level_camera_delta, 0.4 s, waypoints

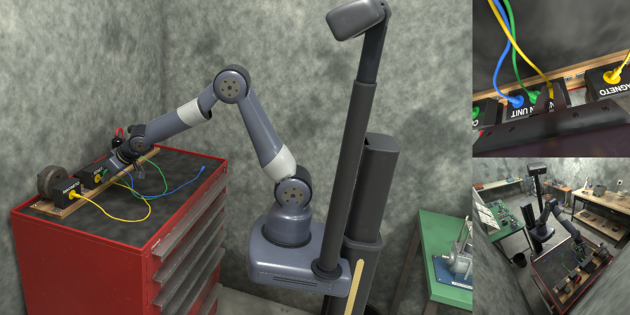R -392 637 1193, -60 77 22, -33 1 -94, 11. Base. Camera 695, 3 41 91, 100 -8 0

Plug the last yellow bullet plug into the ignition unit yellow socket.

R482500507500500500490 B500500500
